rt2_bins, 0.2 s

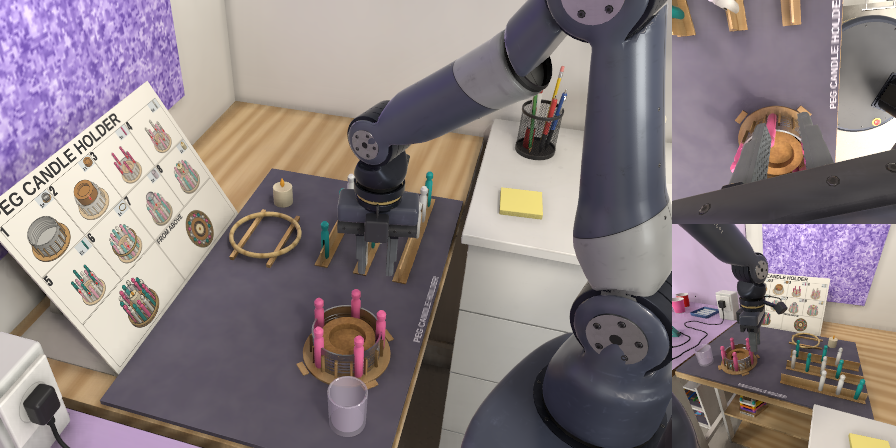R 407 45 922, 0 0 -100, -79 -62 0, 30. Base. Camera -78 623 1567, 56 -57 -60, -72 -70 -1

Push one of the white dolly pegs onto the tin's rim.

0 155 105 127 129 129 116 186 128 128 128
